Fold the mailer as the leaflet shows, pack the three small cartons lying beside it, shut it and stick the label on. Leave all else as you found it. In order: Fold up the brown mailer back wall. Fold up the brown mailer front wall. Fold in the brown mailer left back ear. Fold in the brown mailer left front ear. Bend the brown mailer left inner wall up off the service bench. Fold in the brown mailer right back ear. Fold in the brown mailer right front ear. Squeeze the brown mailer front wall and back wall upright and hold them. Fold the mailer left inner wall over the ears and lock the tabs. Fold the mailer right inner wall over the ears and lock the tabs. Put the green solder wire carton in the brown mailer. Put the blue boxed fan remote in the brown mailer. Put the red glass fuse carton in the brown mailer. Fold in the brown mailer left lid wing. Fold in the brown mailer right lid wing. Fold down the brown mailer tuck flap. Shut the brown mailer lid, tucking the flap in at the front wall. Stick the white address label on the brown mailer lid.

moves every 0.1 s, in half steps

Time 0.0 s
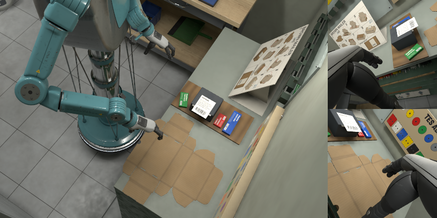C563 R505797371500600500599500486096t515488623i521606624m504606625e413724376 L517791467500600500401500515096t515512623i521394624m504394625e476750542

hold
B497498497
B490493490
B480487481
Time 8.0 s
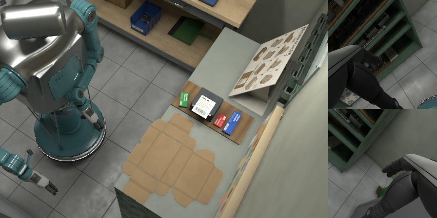C563 R388892340500600500586500448096t515488623i521606624m504606625e309812379 L433894426488599507415486551096t515512623i521394624m504394625e434847507

Lt500517491i500482489m500486492
Lt500519487i500479485m500479486
Lt502517487i500485488m500485488
Lt501510491i500491491
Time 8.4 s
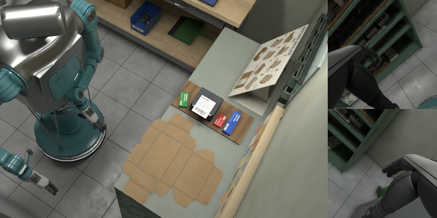C563 R388892340500600500586500448096t515488623i521606624m504606625e309812380 L433894426488599507415486551096t516532611i521375611m504375613e434847507

Lt498505495m500495495
Lt498501498
Lt499500499i500499499m500497498
Rt500498499i500503498m500501499
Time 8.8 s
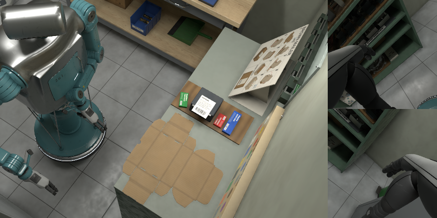C563 R388892340500600500586500448096t515488623i521606624m504606625e309812380 L433894426488599507415486551096t515536606i521371607m504370608e434847507

Rt500491496i500511495m500507497
Rt500483491i500518489m500514492
Rt501480487i500522484m500520486
Rt501484487m500514488
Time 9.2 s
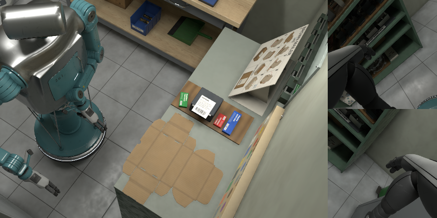C563 R388892340500600500586500448096t515470613i521623613m504622615e309812380 L433894426488599507415486551096t515536606i521371607m504370608e434847507

Rt501490491i500509491m500512490
Rt500496495i500504496
Rt498498498
R502498500t499501501i500499502m500498502 L502498500t500499501i500501501m500502501
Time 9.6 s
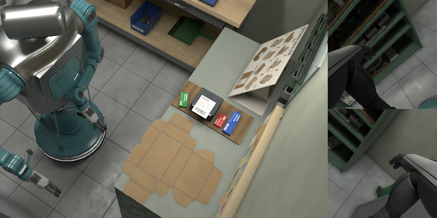C563 R388892340500600500586500448096t515464607i521630607m504630608e309812380 L433894426488599507415486551096t515536606i521371607m504370608e434847507

R524476496502500500500t499507506i500493506m500492507 L530478507t500496505i500505505m500505505
R553448490t500512509i500488510m500488510 L563452513i500505504
R571432487504500501500t500512508i500486510m500488509 L585438517t500496504i500505504m500505504
R575428488506500501500t500509506i500487509m500487509 L587434518502500500500t500496503i500505504m500505504
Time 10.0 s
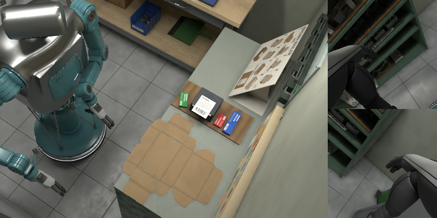C563 R399881339500600502586501448096t515475615i521617617m504618619e312813375 L446884428488599507415486551096t515532611i521376612m504375613e440846509

R573426488i500487508m500487508 L587432518m500504502
R573426488504500501500t500503502i500489506m500488505 L587434518t500497502i500502502e558486504
R575428488506500501500t500503502i500493504m500494503 L587434518i500502501e560484503
R575428486t500505503i500495502m500496501 L587434518t500502499i500501500e557482500
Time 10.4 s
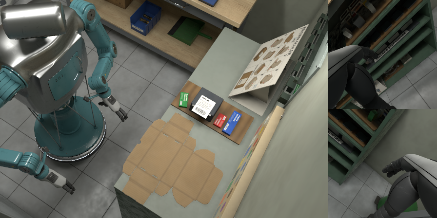C563 R415866336499600506586504448096t515480619i521606624m504606625e322814362 L464870432488599508416486552096t515528614i521379614m504379615e452844510

R573428486504500499500t500507504 L587434518502500500500t500501499e556482496
R573426488506500499500t500508504 L587434518t500495502i500504502m500502501e556478494
R575426488506500499500t500505503 L587434518t500499501i500499500m500499500
R575426486504500499500t500502501 L587432518t500496502i500501501m500501500
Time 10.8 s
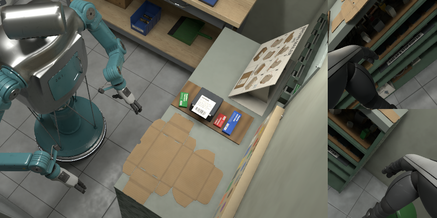C563 R430851334499600509585506448096t515488623i521603625m504604625e336814350 L482856436488599508416485552096t515527614i521381615m504379615e463839510

R577430486504502501500t500505501i500497501m500497500 L587434518t500494504i500504502m500502501
R579432485506500499500t500502501i500501500m500501500 L587434518t500501499i500498499m500499500
R583438487506500499500t500507502i500498501m500499500 L586438513502500500500
R585446486506500499500t500499500i500503499m500501500 L586440504i500496498
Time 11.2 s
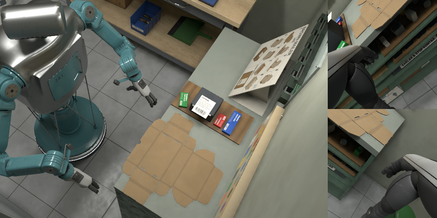C563 R447837332498599513585508448096t515492624i521601626m504604625e356814342 L500842440488599509416485552096t515527614i521379615m504378616e474833508

R591456485506500499500 L585448488
R596464482504500499500 L586456472502498498500
R601472483504500499500i500501500 L585464454
R601476483506500499500 L583472442504500497500
